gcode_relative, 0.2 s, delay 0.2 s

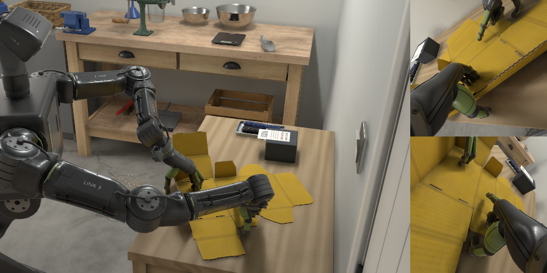R 614 -145 3, 0 0 -100, 11 99 0, 62, tips 16 17 107, 27 144 97, 6 44 74, -10 40 66, -21 39 60. L 457 27 19, -5 -3 -100, -100 3 5, 72, tips 16 -2 124, 21 -89 125, 3 -89 124, -13 -84 122, -26 -83 111. Base. Camera 307 -1212 871, 15 87 -47, 99 -16 3

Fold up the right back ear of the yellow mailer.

T1 G91 G1 X-0.4 Y-0.5 Z-0.2 A0.0 B0.0 C0.0 S61.5
T2 G91 G1 X0.0 Y0.0 Z0.0 A0.0 B0.0 C0.0 S70.4
